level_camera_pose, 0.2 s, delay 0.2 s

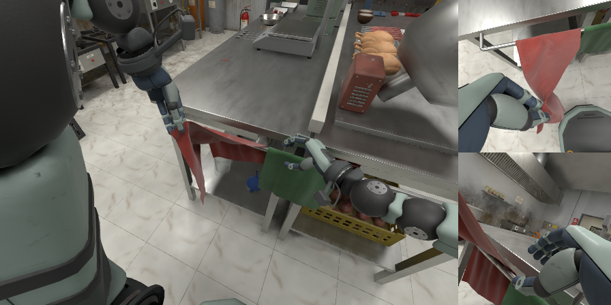R 151 382 353, -61 63 48, -3 -62 78, 38, tips 13 14 104, 18 64 105, 4 65 105, -10 65 102. L -92 245 301, 32 79 -52, 10 -57 -81, 0, tips 12 -33 105, 17 -41 105, 2 -40 105, -10 -38 102. Camera 1298, 0 73 69, 100 0 0
R538595338439563548497438578038t500500500i500500500m500500500r500500500 L477561325532579448510443419000t500500500i500500500m500500500r500500500

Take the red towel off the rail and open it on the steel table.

R527600346434558548495433574038 Lt503477490i499514494m501505497r500499500
